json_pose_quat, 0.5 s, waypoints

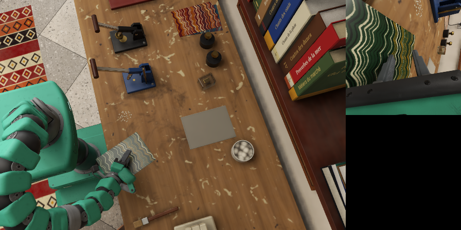R 322 -186 32, 48 66 -58, 33 47 82, 39. Camera 450 -434 1300, 8 28 -96, 96 -27 0
{"arm": {"position": [0.322, -0.186, 0.032], "rotation": [0.143, 0.271, 0.846, 0.437], "gripper": 0.039}}

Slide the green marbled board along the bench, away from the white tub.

{"arm": {"position": [0.290, -0.186, 0.030], "rotation": [0.137, 0.269, 0.847, 0.437], "gripper": 0.040}}
